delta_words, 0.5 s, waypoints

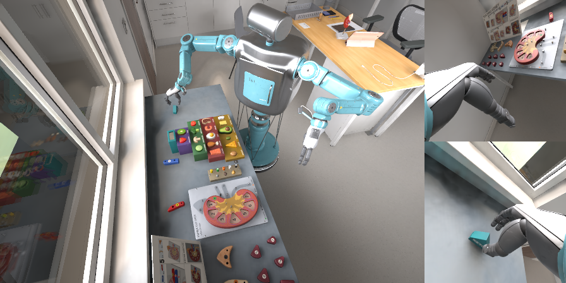R -298 952 1080, 1 100 0, -99 1 10, 48, tips 15 15 124, 24 78 125, 6 79 125. L 383 789 536, 0 100 0, 37 0 93, 96, tips 15 12 123, 21 -106 124, 4 -106 125. Base. Camera 1032, -3 79 61, 100 4 0

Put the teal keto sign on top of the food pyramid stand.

R left 3 down 14 near 1 ccw 1 close 11t500506500i500495500m500495500 L right 0 B500500500
